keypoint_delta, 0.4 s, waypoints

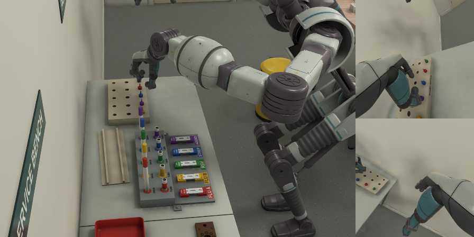R -81 732 1902, 0 100 0, -99 0 -11, 119, tips 21 -14 152, 30 130 154, 6 130 155. L -118 917 1556, -15 99 -3, 64 7 -77, 18, tips 24 -31 133, 25 -85 135, 9 -54 92. Camera 1014, 1 57 82, 100 -1 0

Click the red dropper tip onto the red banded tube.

R500500500501499500501499500t500500500i500500500m500500500 L479531571501499498494498504t500501500i500501500m500500500
